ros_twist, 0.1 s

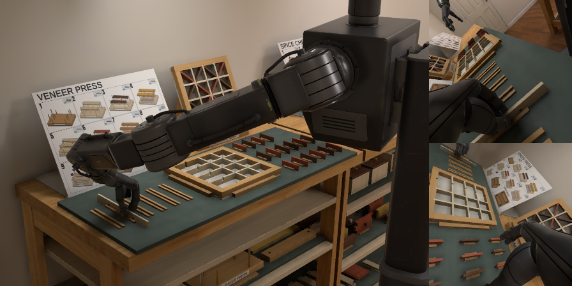R 379 -413 163, 0 0 -100, 87 50 0, 81, tips 13 -11 103, 20 89 104, 5 90 105, -9 33 56, -18 32 50. L 546 190 31, 0 0 -100, 26 97 0, 2, tips 12 -34 105, 18 -49 106, 3 -49 105, -8 -34 56, -18 -33 50. Base. Camera -320 1216 705, 48 -80 -35, -86 -51 0

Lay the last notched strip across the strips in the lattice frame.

right_twist: {linear: {x: 0.000, y: 0.000, z: 0.000}, angular: {x: 0.00, y: 0.00, z: 0.00}}
right_gripper: {position: 0.081}
right_thumb: {thumb_x: 0.000, thumb_y: 0.000, thumb_z: 0.000}
right_index: {index_x: 0.000, index_y: 0.000, index_z: 0.000}
right_middle: {middle_x: 0.000, middle_y: 0.000, middle_z: 0.000}
right_ring: {ring_x: 0.000, ring_y: 0.000, ring_z: 0.000}
right_little: {little_x: 0.000, little_y: 0.000, little_z: 0.000}
left_twist: {linear: {x: -0.002, y: -0.008, z: 0.065}, angular: {x: 0.00, y: 0.00, z: 0.00}}
left_gripper: {position: 0.000}
left_thumb: {thumb_x: 0.000, thumb_y: 0.000, thumb_z: 0.000}
left_index: {index_x: 0.000, index_y: 0.000, index_z: 0.000}
left_middle: {middle_x: 0.000, middle_y: 0.000, middle_z: 0.000}
left_ring: {ring_x: 0.000, ring_y: 0.000, ring_z: 0.000}
left_little: {little_x: 0.000, little_y: 0.000, little_z: 0.000}
cmd_vel: {linear: {x: 0.000, y: 0.000}, angular: {z: 0.00}}
